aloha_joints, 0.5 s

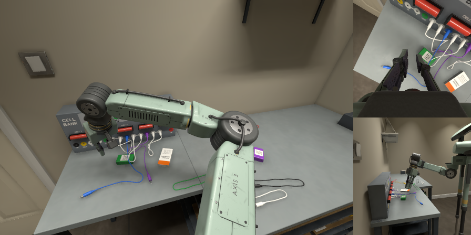R joints 11 103 -73 111 93 -84 43, 568 397 131, 20 33 -92, 87 -50 1, 20. Torso joints 567. Base. Camera 242 24 518, 82 23 -53, 27 -96 0
[0.193, 1.806, -1.268, 1.945, 1.624, -1.471, 0.755, 0.17, 0.567, 0.000, 0.000, 0.000]

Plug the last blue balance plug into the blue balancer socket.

[0.045, 1.751, -1.272, 1.859, 1.854, -1.615, -0.110, 0.32, 0.567, 0.000, 0.000, 0.000]
